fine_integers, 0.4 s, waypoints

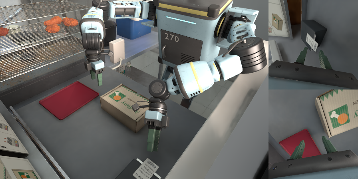R 566 -193 136, 0 0 -100, 18 98 0, 60. L 677 247 115, 68 41 -61, -67 1 -74, 40. Base. Camera 979 409 630, -60 -51 -61, -66 75 3
56628,-19261,13595,2793,31257,6,5971,67714,24744,11490,-17301,14463,-3627,4000,0,0,0

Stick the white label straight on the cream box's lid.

56620,-19248,13598,2793,31257,8,5971,70415,26338,9428,-17416,14310,-3521,4000,5,1,1
